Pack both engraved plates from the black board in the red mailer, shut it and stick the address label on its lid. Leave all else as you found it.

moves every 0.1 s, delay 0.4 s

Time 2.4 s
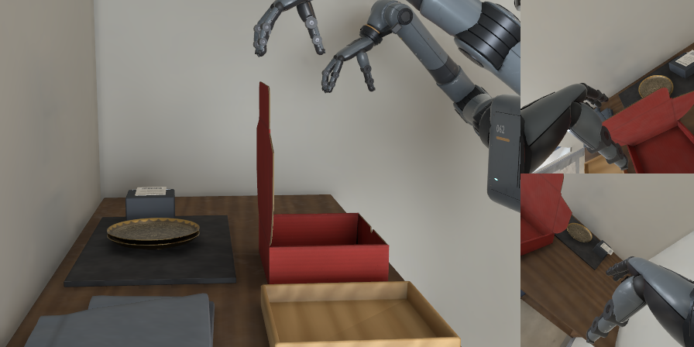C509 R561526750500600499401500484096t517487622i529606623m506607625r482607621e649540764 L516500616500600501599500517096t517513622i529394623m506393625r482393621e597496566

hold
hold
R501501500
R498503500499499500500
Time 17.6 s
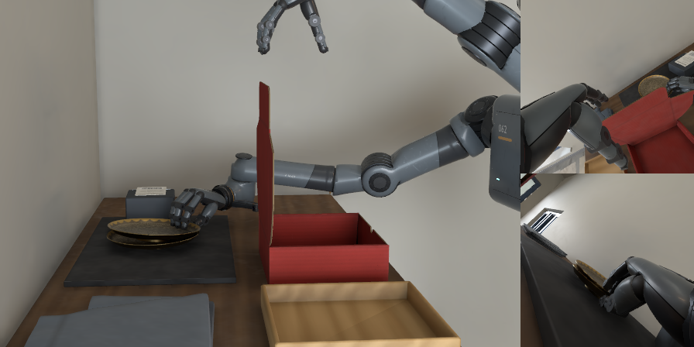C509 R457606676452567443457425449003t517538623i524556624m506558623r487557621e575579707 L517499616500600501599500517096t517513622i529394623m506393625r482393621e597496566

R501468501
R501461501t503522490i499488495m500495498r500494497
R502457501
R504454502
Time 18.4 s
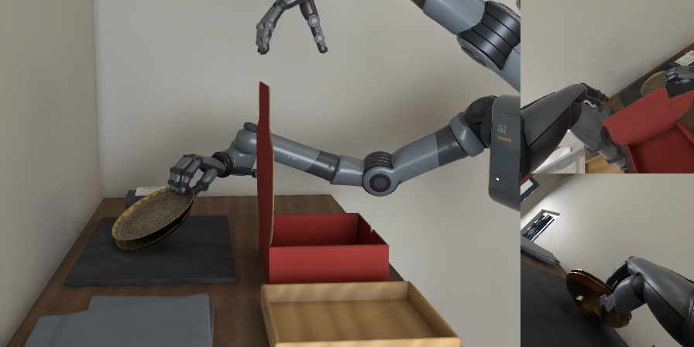C509 R457583676452568444456426449002t518540622i525559625m506556623r487556621e576579711 L516499616500600501599500517096t517513622i529394623m506393625r482393621e597496566

R505476504t500521491
R502489502
R501496501
hold
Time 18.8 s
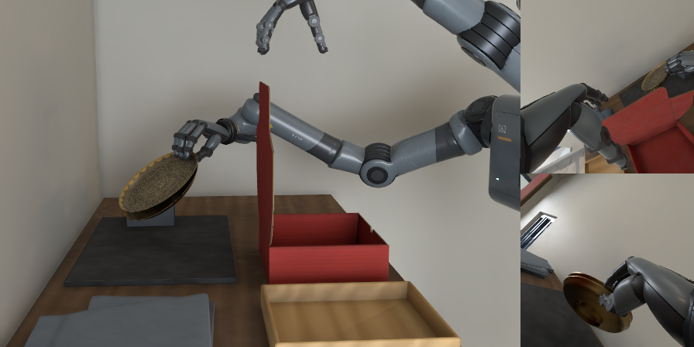C509 R459563679452568444456426449002t519539622i525559625m506556623r487557621e575575717 L516499616500600501599500517096t517513622i529394623m506393625r482393621e597496566

Rt499520491
hold
hold
R502499500
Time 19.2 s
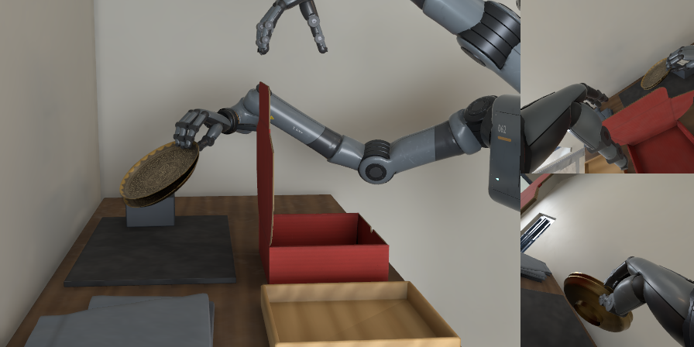C509 R460559680452568444456426449002t519539622i525559625m506556623r487556621e575573718 L516499616500600501599500517096t517513622i529394623m506393625r482393621e597496566

R502498500499500502500
R502498500
hold
Rt498520491i499484493
hold
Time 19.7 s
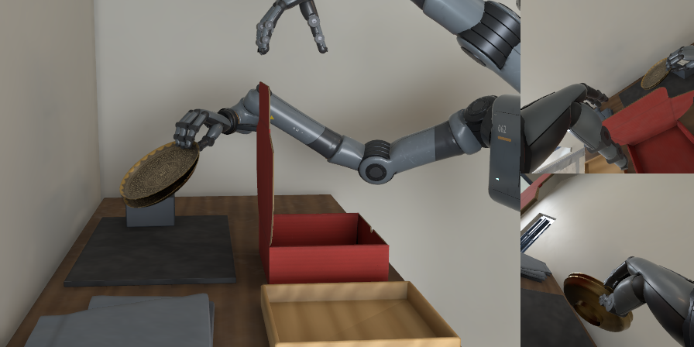C509 R460559680452567444456426449002t519539622i525559625m506556623r487557621e575573718 L516499616500600501599500517096t517513622i529394623m506393625r482393621e597496566

R503499504
R505499511499499501500
R510499524499498501500
R514499537499497501500
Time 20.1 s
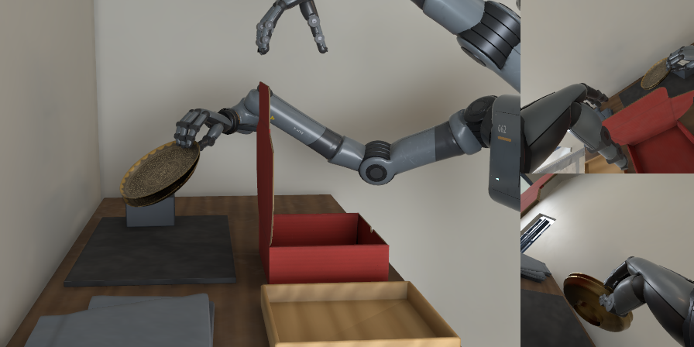C509 R460558680452567444456426449002t519539622i525559625m506556623r487557621e575573718 L516499616500600501599500517096t517513622i529394623m506393625r482393621e597496566

R517499546499496501500
R519499550500495501500
R524499547500495500500
R530499540499495500500t498520492
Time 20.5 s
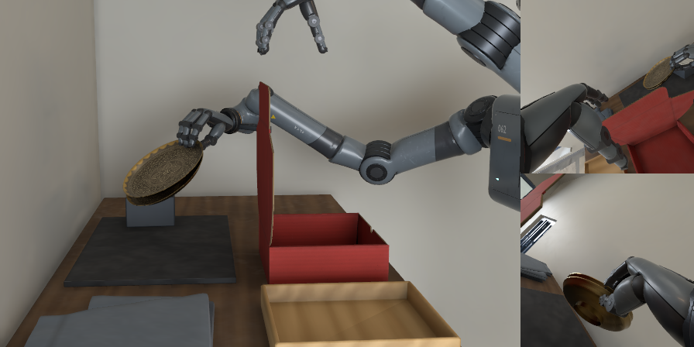C509 R462558685452567443457426449002t518539622i525559624m506556623r487557621e576573720 L516499616500600501599500517096t517513622i529394623m506393625r482393621e597496566

R538499531499495501500
R546499522499496501500
R552500517500496500500e535521523
R555500514500495500500e537519521
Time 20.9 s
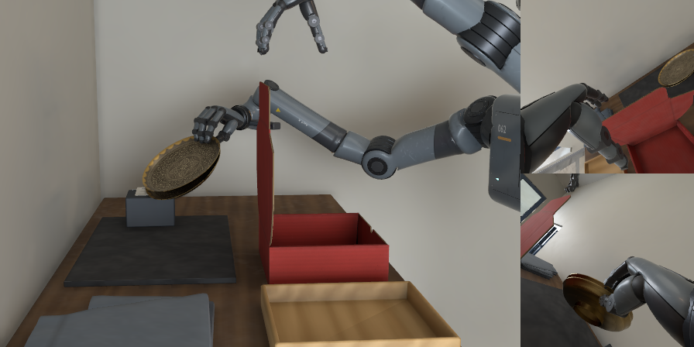C509 R471558705456567440460426446002t518539622i525559624m506556623r487557621e580571728 L516499616500600501599500517096t517513622i529394623m506393625r482393621e597496566

R555500510499495500500
R554500505499495500500
R553501498499495500500
R553500489499495500500
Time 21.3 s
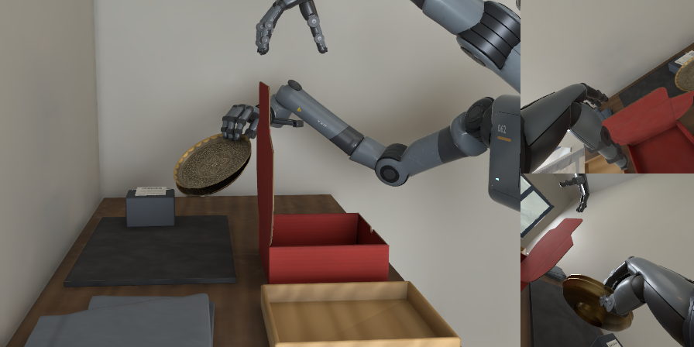C509 R489558716459567438464426444002t517539622i525559624m506556623r487557621e592578737 L516499616500600501599500517096t517513622i529394623m506393625r482393621e597496566

R552501481499495500500
R549500477499495500500
R542500470498495500500
R533501462498495500500e522513496
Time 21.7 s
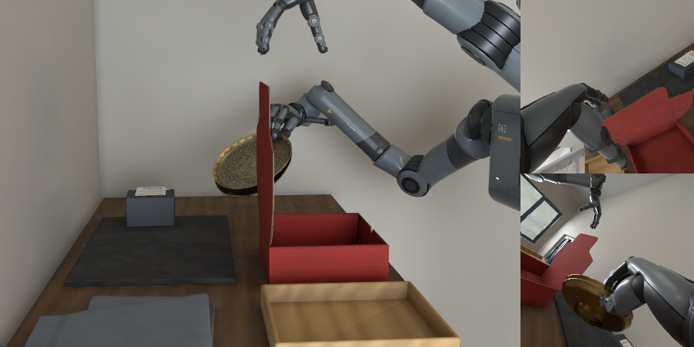C509 R512558719463567436467426442002t517539622i525559624m506556623r487557621e608587743 L516499616500600501599500517096t517513622i529394623m506393625r482393621e597496566

R524501455499496501500e516510496
R518501449499496501500e508508493
R513500447498496500500e501507492
R510500446499496500500e496504494
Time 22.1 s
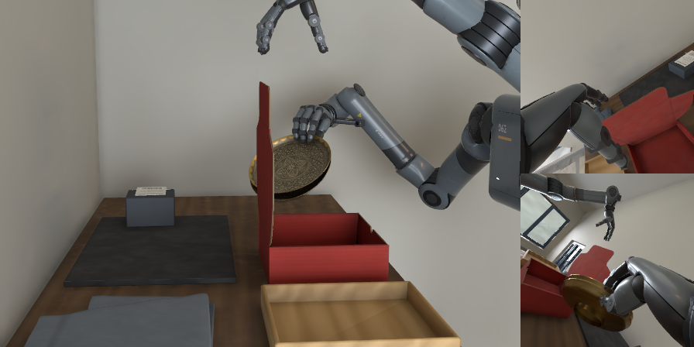C509 R534558707467567433471426440002t517538622i525559624m506556623r487557621e625597742 L517499616500600501599500517096t517513622i529394623m506393625r482393621e597496566

R506500446499496501500
R502499446498496501500
R499499447498496501500
R497501447499497501500
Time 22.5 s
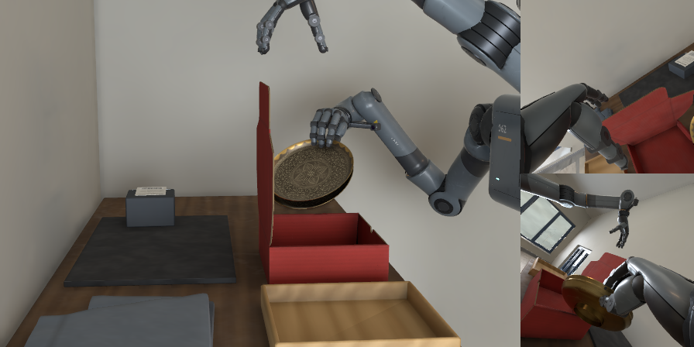C509 R541558688471567432474426438002t517538622i525558624m506556623r486557621e627599740 L516499616500600501599500517096t517513622i529394623m506393625r482393621e597496566

R497504448499498501500
R498508451498498501500
R499510460
R499510473
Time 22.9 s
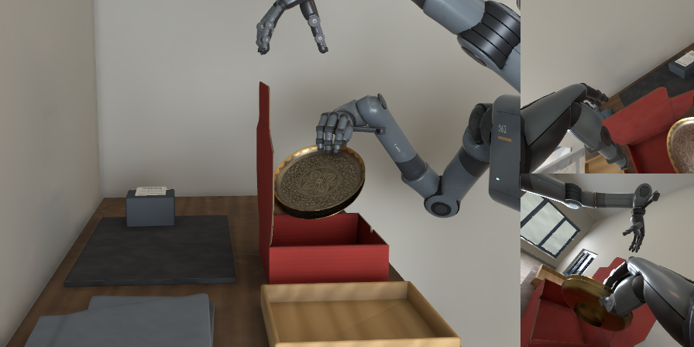C509 R542558661476567430478426436002t517538622i525559624m506556623r487557621e619599737 L516499616500600501599500517096t517513622i529394623m506393625r482393621e597496566

R500507485
hold
hold
hold
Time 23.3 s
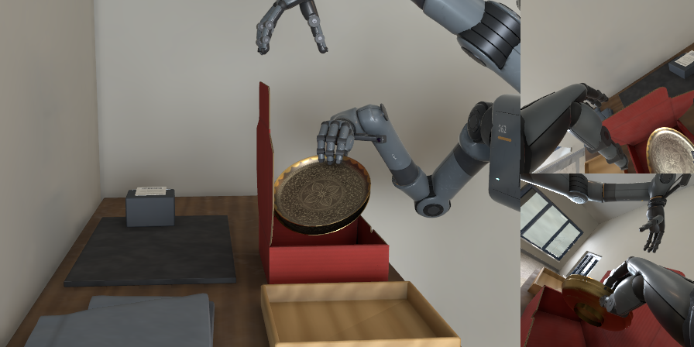C509 R541562642478567429480426436002t517538622i525558624m506556623r487557621e613599734 L516499616500600501599500517096t517513622i529394623m506393625r482393621e597496566

hold
hold
R500500500
hold
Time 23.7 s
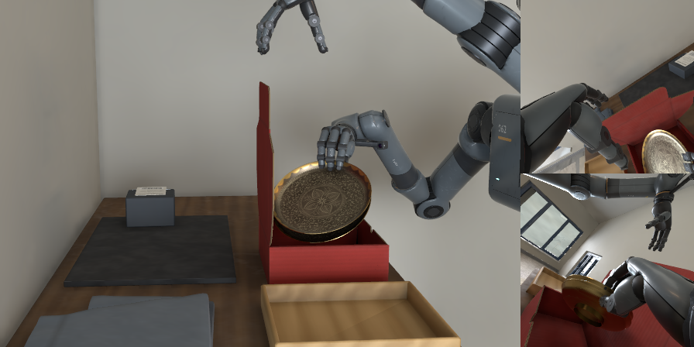C509 R540563640478567429480426436002t517538622i525558624m506556623r487557621e613599733 L516499616500600501599500517096t517513622i529394623m506393625r482393621e597496566

R500500500
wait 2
R501504501
R500511501500502500500t499520492i499485494r500493497
R500520500500504500500
R500526500500505500500
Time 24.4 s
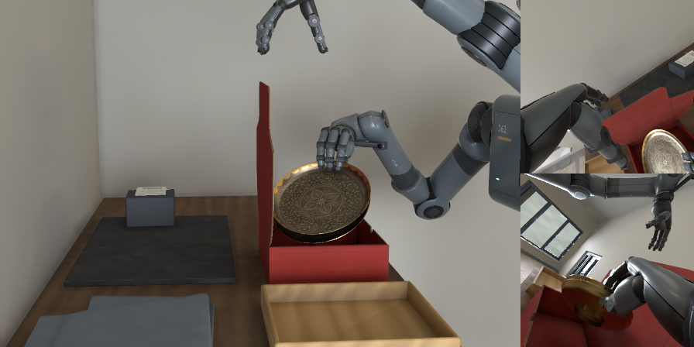C509 R540564639478567429480426436002t517538622i525558624m506556623r487557621e613599733 L516499616500600501599500517096t517513622i529394623m506393625r482393621e597496566

R500530500500505500500
R499532500501506500500
R501531500503507499500
R503529500506507497500
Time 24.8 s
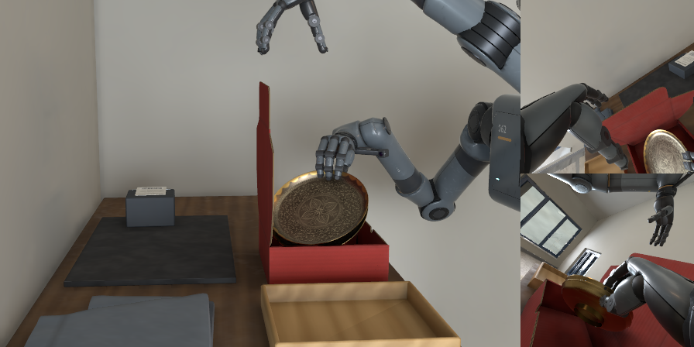C509 R540570640475568431477426436002t517538622i525558624m506556623r487557621e616601733 L516499616500600501599500517096t517513622i529394623m506393625r482393621e597496566

R505526499510507495500
R506525499513508494500
R506523499514508493500t502522491i499489496m500497499r500495498
R505522499515508492500 L501502500501501501500
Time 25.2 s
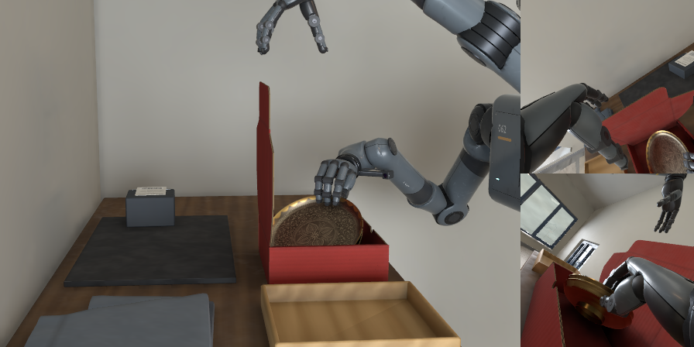C509 R540584640471571436469430436002t516538623i524557624m506555623r487557621e624604733 L516499616500600501599500517096t517513622i529394623m506393625r482393621e597496566

R504521498515506491500 L502504500502502505500
R503520498513505491500 L503506500504503508500
R501518499512503492500t503525489i500492496m500496498r500498499 L504509501506505511500
R500517499512502492500t502520493i500495498m500497499r500499500e482498494 L505511502508506514500
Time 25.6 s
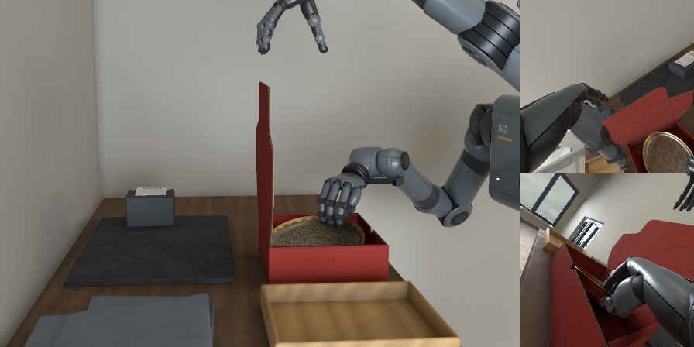C509 R542595640473585455455447428001t515537623i524554623m506554623r487555620e626604733 L517499616500600501599500517096t517513622i529394623m506393625r482393621e597496566

R500514499510501494500t501509498i500498500m500499500r500501500 L506512502509506516500
R500509499506500496500t500501499i500500501m500501500 L506512502509507515500
Rt500499500i500501500m500503501r500501500 L507512502509507515500
Rt500499500i500502500m500503501r500502500 L506512503508507516500
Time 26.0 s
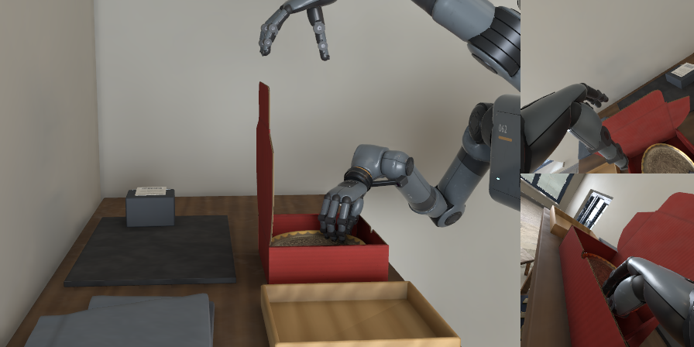C509 R544603640482595475444469423005t515533624i524554623m506555622r487554620e619604730 L518502618483598510598516510096t517513622i529394623m506393625r482393621e600500552

R500503500t500500499i500503500m500503501r500503500 L506512503508507516500
Rt500495499i501507500m500506500r499507500 L505513503509507515500
R500502500t501491499i501514501m500511501r499509501 L505513503509507515500
Rt501493500i501516501m500509501r499510501 L505513503509507515500
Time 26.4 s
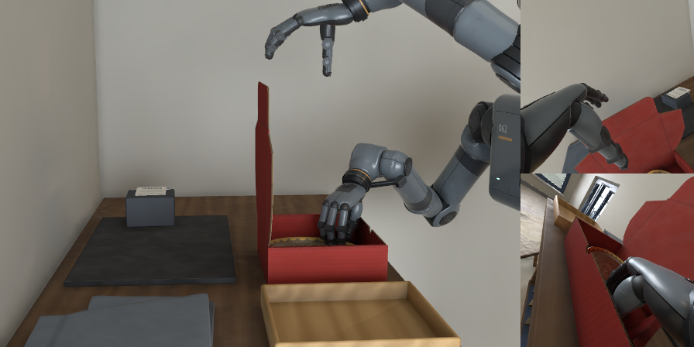C509 R544605640485597479443475422008t515531624i524555623m506557623r487555620e617603730 L520507619461589524592539504096t517513622i529394623m506393625r482393621e606508538

R500500500501500500500t501497500i501514501 L505513503509506515500
R500497500i500505501m500502501r500504501 L505513503508506516500
R500490500i500498501 L505513503508507516500
R499483501500499500500t501501500i500495500 L503513503508507515500
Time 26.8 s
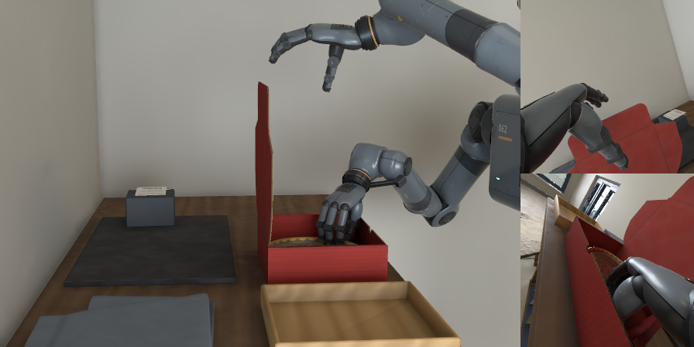C509 R544605640486597480444475421026t516524623i525567624m506566624r486565620e617603730 L522511621445574540581559501096t517513622i529394623m506393625r482393621e612515528

R496476502499496500500 L495514501507506512500
R492472504499492500500 L484516499506504510500
R488472506499488500500 L471517496503502506500
R486475507499486501500 L463517495501501502500
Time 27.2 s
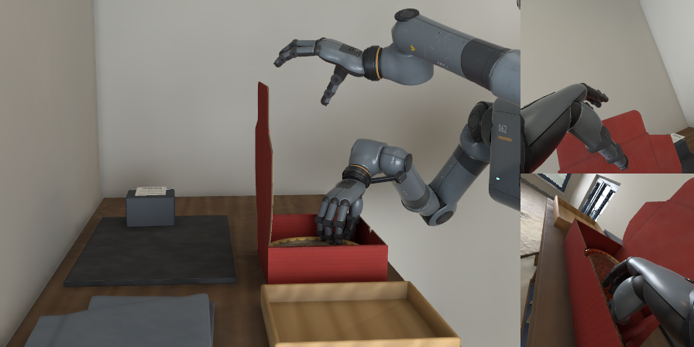C509 R544601640486597480444476421029t516524623i526571625m506568625r485569621e615603730 L523515622436556552567574502096t517513622i529394623m506393625r482393621e615522523

R489480506498488501500 L467514495
R493487504499492500500 L478509496e490514506
R497494502499496500500 L490504498e493513504
Le497504502
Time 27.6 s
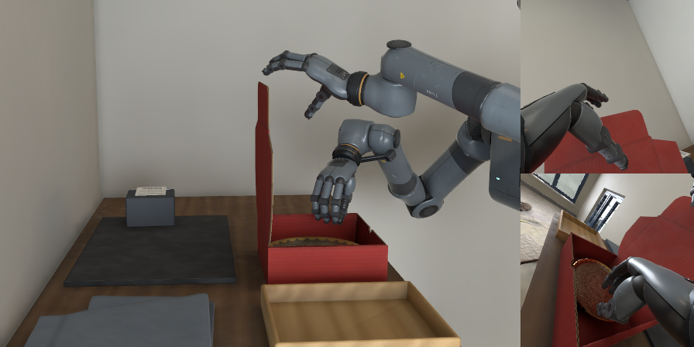C509 R539588642488597477458474413027t517525623i526569624m506568625r485569621e604596731 L512522621433545559558582504096t517513622i529394623m506393625r482393621e611534523

R500501500500500500500
L500501500
R499501501t500498500i500501500m500502500r500502500
R498500504498501499500 L500504500
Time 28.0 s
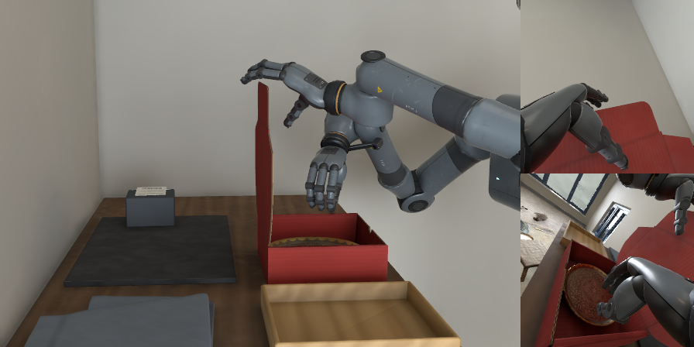C509 R537584643490596474464472411027t517525623i526569624m506568625r485569621e601594730 L506524621433545559558582504096t517513622i529394623m506393625r482393621e608538525

R495498508496503498500 L502507501
R492495514493506496500 L504511503e499518500
R488492519490509494500 L506513504e499525501
R485491522489510492500 L510512503e502522499
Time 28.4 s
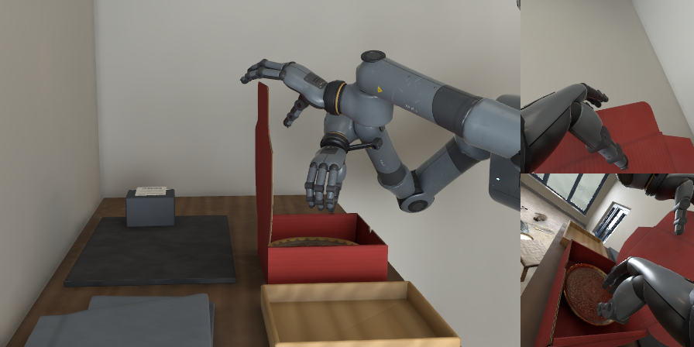C509 R537584644490596474464472411028t517524623i526569624m506569625r485570621e601594730 L506524620433544559557582504096t517513622i529394623m506393625r482393621e608538525

R484491524488511492500 L514509502501500501500e506515496
R485491524487511492500 L516510502e507510496
R484491524488511492500 L516511502r500504502e508510495
R483492523488511492500 L515514501e507514497
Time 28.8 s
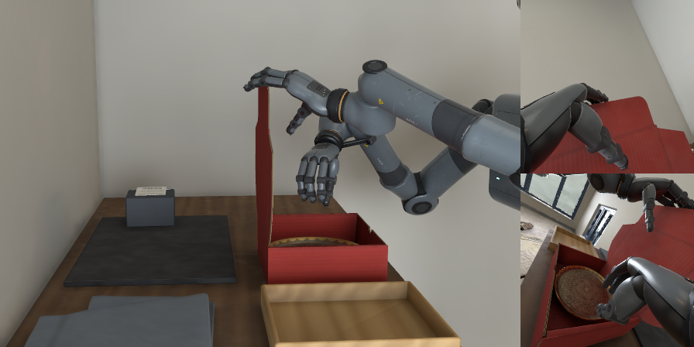C509 R533581650494593464453465419030t517523623i526570624m506570625r485571621e604596731 L508528621433544559557582504096t517513622i529394623m506393625r482392621e608545525

R483492523488511492500 L513517501501500498500r501506502e507520498
R484492522488511492500 L511521501r501507503e507521499
R485492519488511492500 L509524501i500502501r501509504e508524499
R485493517487511492500 L507527501r501510504e507529502
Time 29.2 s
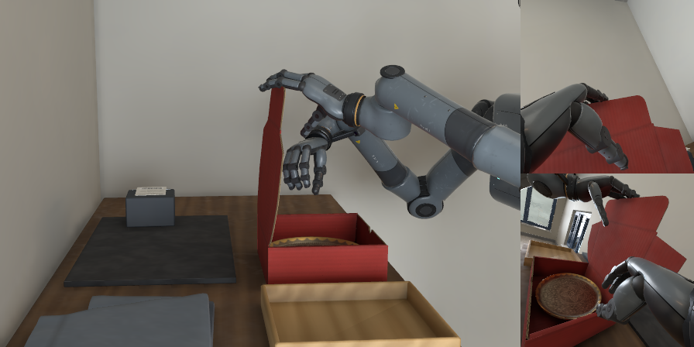C509 R526576661497584445434457438030t517523623i526570624m506570625r485571621e608599730 L517529622431543559555583503096t517513622i529393623m506393625r482388619e612551523

R484493515487511492500 L505530501i500504502r501512505e507532505
R484492514488511492500 L503527501r501512504e508532505
R487490514488511492500 L506522502r501508503e508530507
R490490514488511492500 L507521502e508528508
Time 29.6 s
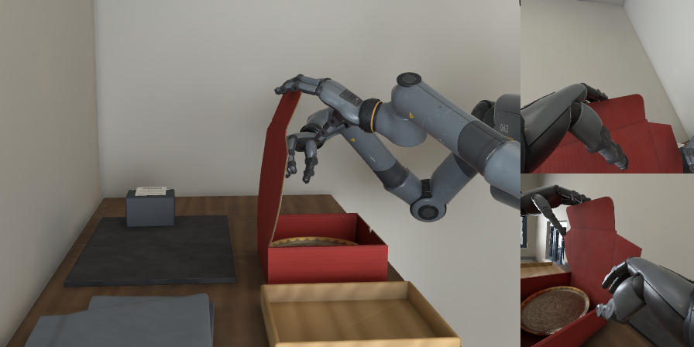C509 R521571669497574433422456455030t517523623i526570624m506570625r485571621e610600729 L523532623431543558554584502096t517513622i529391622m506393625r481387619e614556522

R488491515488512492500 L504522502i500497499r501508502e509527508
R487492514488511492500 L499524501r501509502e508526509
R487492514487511493500 L497524500e508524510
R488491513487511493500 L501521498502500497500r501509502e511522508
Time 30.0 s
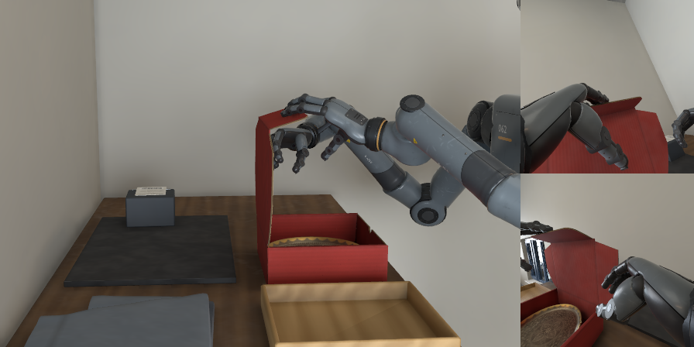C509 R515566676492559420410461480030t517523623i526570624m506570625r485571621e611603727 L527543623431543559556583504096t517513622i529397625m506393625r482392621e619572525

R489491512488511492500 L507517494503499495500t500497501i500503501m500503500r500505501e516520505
R489491508488511492500 L518513485505498493500t500492502i499508501m500508500r500502500e525520502
R487491503488512492500 L526509477507498491500t500489502i499511501m500512500r500500499e534515495
R487491496488511492500 L524506468509497489500t500489501i499512500m500512500
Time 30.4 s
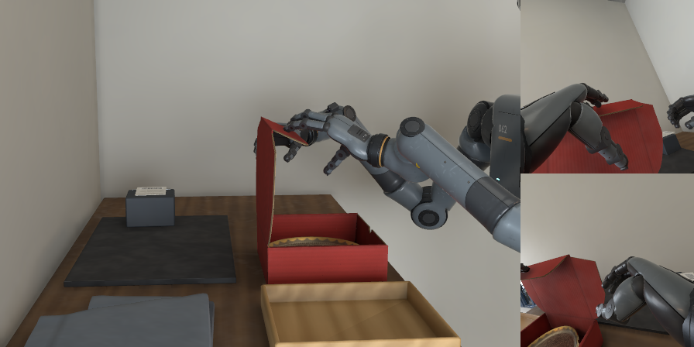C509 R509561682484544412405470503030t517523623i526570624m506570625r485571621e611604724 L527550623432543559556583505096t517513622i529394624m506393625r482392621e623583528

R488491491488511493500 L517504460510497488500t500489500i499511500m500512500r500501500
R488492490488511493500 L506503454511497487500t500490500i499511500m500512500
R489492491489510494500 L496504450511496487500t500490500i499511500m500512500r500500501
R492495493492507495500 L491504447510496488500t500489500i499511500m500512500
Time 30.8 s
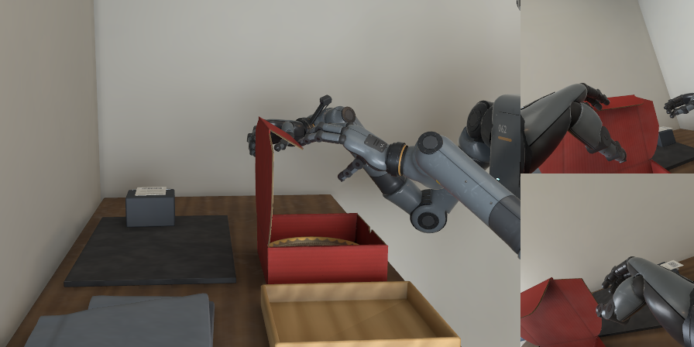C509 R504557684474532409404482521030t517523623i526570624m506570625r485571621e610605721 L536553615434545561563577512083t517504624i528405625m506403625r482392620e633589528

R495498495495505496500 L490504447510497488500t500490500i499511500m500512500e522465481
R498499498497503498500 L487502449511496488500t500491500i500505500m500505500
R499501499 L483499452511496487500t500492500i499506500m500505500
L477495456511496487500t500501500i500503500m500502500
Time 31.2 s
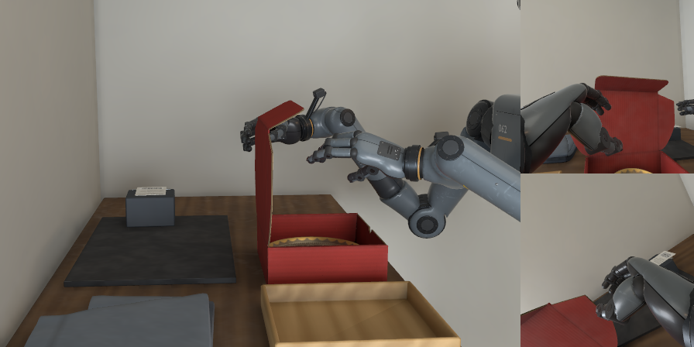C509 R499552680463519409407498537030t517523623i526570624m506570625r485571621e605607712 L537555592440547565576558528052t517489624i526421625m506420625r482393621e650578517

L471492460511495487500t500492498i499509498m500505499r500502500
L466492466512495487500t500498500i500501500m500502500r500505500
L465492473512496487500t500497500r501510500
L464494484511496487500t500499500i500499500m500501500r501513500
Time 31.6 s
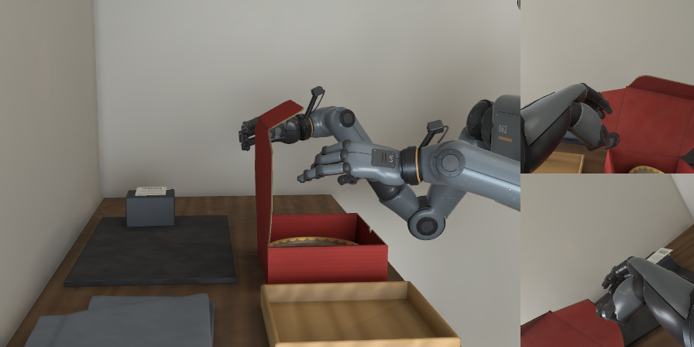C509 R498552679461517410408500540030t517523623i526570624m506570625r485571621e605607711 L531554573445547568583540539036t517480624i526428625m506427625r482393621e654567512

L466497496509495488500t501489497i500506498m500504499r501515500
L474499503507496492500t500501500i500500499m500500499r500500499
L483500505505497495500t499502501i500497501m500498501r501515500
L492502504502498497500t499505501r501515500
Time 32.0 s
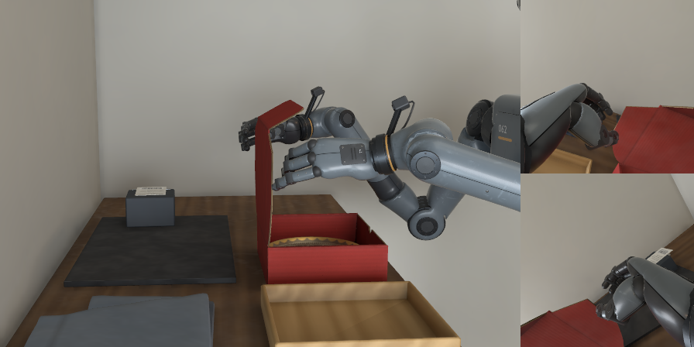C509 R498552679461517410408500540030t517523623i526570624m506570625r485571621e605607711 L516550560450545574586515549031t517477624i526431625m506430625r483401621e644564512

R501500500 Lm500499501
Lr501510499
hold
hold
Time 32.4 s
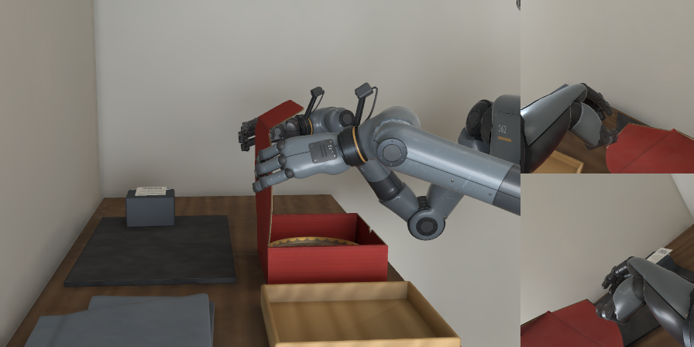C509 R498552679461517410408500540030t517523623i526570624m506570625r485571621e605607711 L506549561452543576585500553029t517476624i526431624m506430624r484415622e631562515

hold
hold
L500502500
hold
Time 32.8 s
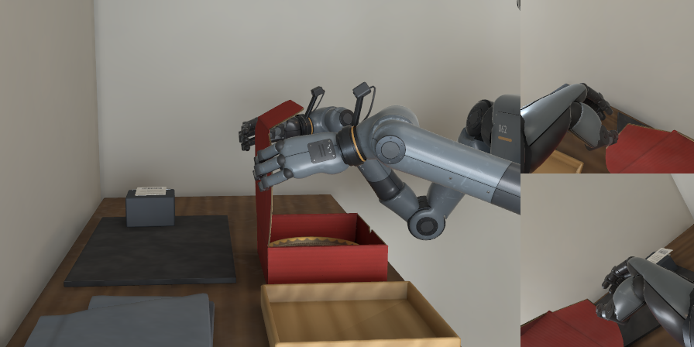C509 R498552679461517410408500540030t517523623i526570624m506570625r485571621e605607711 L506549561451544576584500554030t517477623i526430625m506430625r485429621e630562515

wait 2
R500501497t500504500i500496500m500496500r500496500 L501501503t500496501i500504500m500504500r500504500
R501501493t500507499i500497499m500498499 L500502507
R502501487t500501500i500499500m500498500r500498500 L499503512t500499500i500502500m500501500
R502502482t500502500i500499500m500499500r500499500 L499503516t501494498i500504499m500503499
R502502480t501510498i500494499m500496499 L499502518t500499500i500501500m500501500
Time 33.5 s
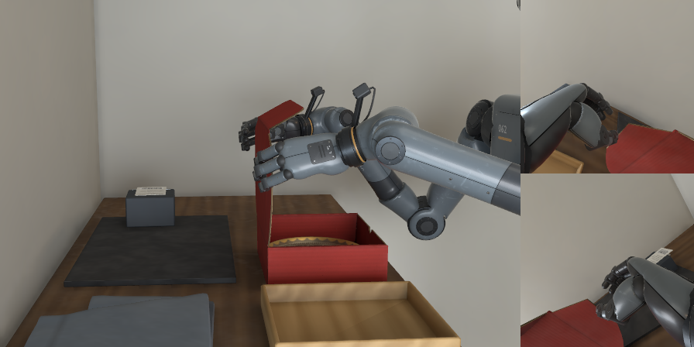C509 R498552679461517410408500540030t517523623i526570624m506570625r485571621e605607711 L506550561451544576584500554030t517477623i526430625m506430625r485429621e630562515

R503501481t500499500i500501500m500499500 L500502518m500501500
R502501485t501507498i500497499m500497499 L500503514
R501501491t499495501i500502501m500501500 L500502509
R500501495t500502500i500499500m500499500
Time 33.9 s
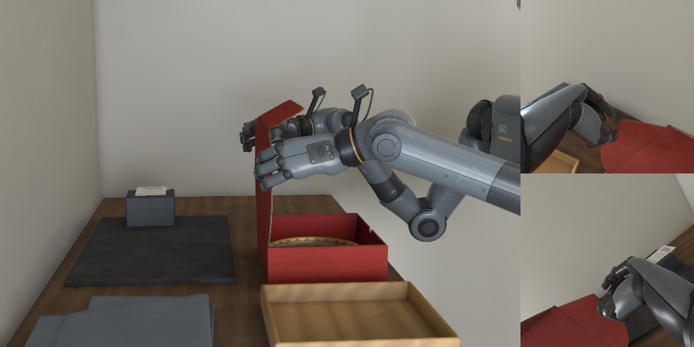C509 R498552674461517410408500540024t517527623i525567624m506568625r486567621e605608708 L506550566451544576584500554023t517473623i525434625m506433625r486433621e629562516

Rt500506499i500497500m500499500 L500501501
Rt501509498i500495499m500498500
Rt500497502i500500501m500499501r500496500 Lt500495500i500503500m500503500r500502500
Rt499497502i500498501m500497501r501494500 Lt500493500i499506500m500505500r500504500
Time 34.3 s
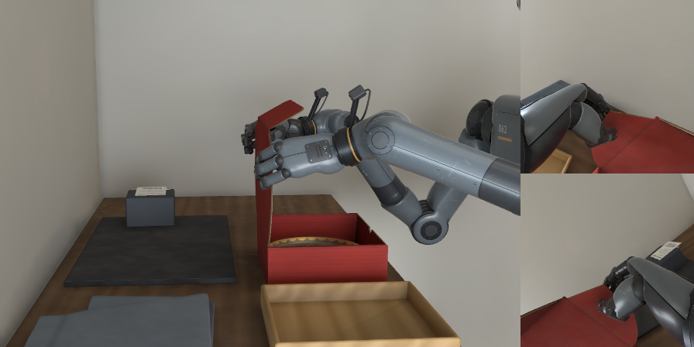C509 R499552668461517410408500540016t517532622i525564624m506565624r486567621e605609705 L506551572451544576584500554022t517473624i525434625m506434625r486433621e627561516

Rt499498502m500496501r501494500 Lm500506500
Rt500503500i500495500m500495500r501494500 Lt500494500i499506500m500506500r500504500
Rt500504500i500495500m500494500r501494499 Lt500494500i499506500m500506500r500504500
Rt500504500i500495500m500494500r500498499 Lt500494500i499506500m500506500r500504500
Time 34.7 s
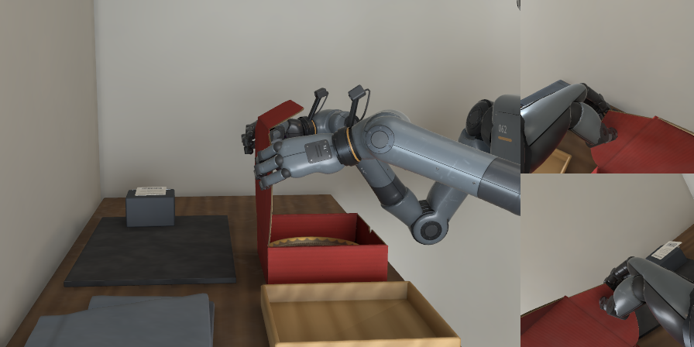C509 R499552667461517410408500540010t518536622i525562624m506564624r486566621e605609705 L506551572451544576584500554020t517472624i525435625m506435625r486434621e627561516

R501501500t500504500i500495500m500494500 Lt500499499i499507499m500501499r500499500
Rt500499500i499495500m500495500 Lt501488496i500505498m500504498r500501500
Rt501509497i500495498m500497498r500498499 L500501501t503477490i499509495m500506496r500502499
Rt502520492i499490495m500495496r500497499 Lt504469486i499513493m500509496r500503499
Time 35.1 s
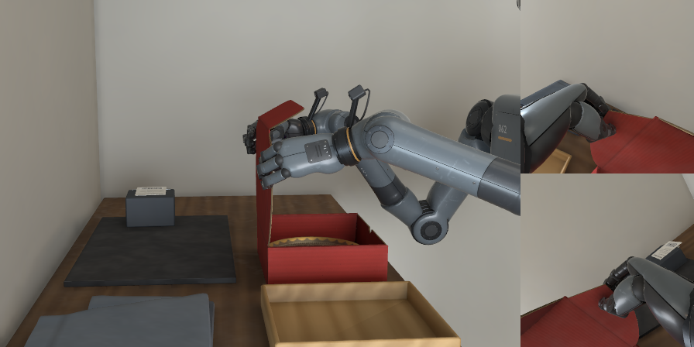C509 R499552667461517410408500540006t517535623i524558625m506558625r486559621e605609705 L506551572451544576584500554006t517465624i524442625m506442625r486439621e627561516

Rt504529487i499487493m500493495r500497499 Lt504472487r500504499
R503501500500503500500t504526488 L503501500500498500500m500509496
R507501500500506500500i499486494m500491496r500497499 L506501501500494500500
R512502499500510500500 L512501503500489500500r500504499
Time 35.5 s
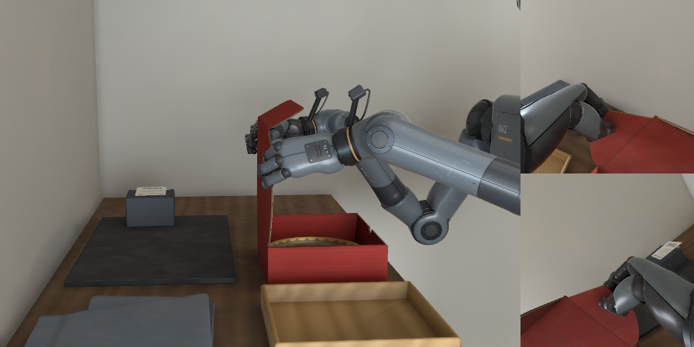C509 R499552667461517410408500540001t517536624i524553625m506554626r486558621e605609705 L506551572452544576584500554000t516462624i524447624m506443625r486439621e627561516

R516502498500514500500e515509486 L515502506500486500500
R518502495500517500500m500490495e516508489 L517502509500484499500
R518502492499517500500e514506490 L516501512501483499500
R517501488499516500500e510504491 L515501515501483500500
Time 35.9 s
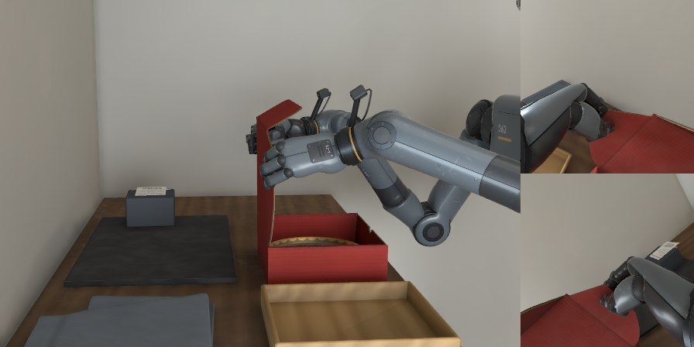C509 R501552667456518412411500545000t517540622i524553624m506555625r486558621e607611702 L507551573447544573581500559000t516461623i524447624m506443625r486439621e629559515

R516501485499515500500e505502493 L514500518500485500500
R515501483499511500500e501500498 L512500520500489500500t505475489r500505498
R513500483500507500500t503518493i499489496m500493497e497498503 L510499519501492500500t504482493i499511496m500507497r500503499
R510500484t501506498i500496499m500498499r500501500e496497506 L508499518t501494498i500504498m500502499r500499500
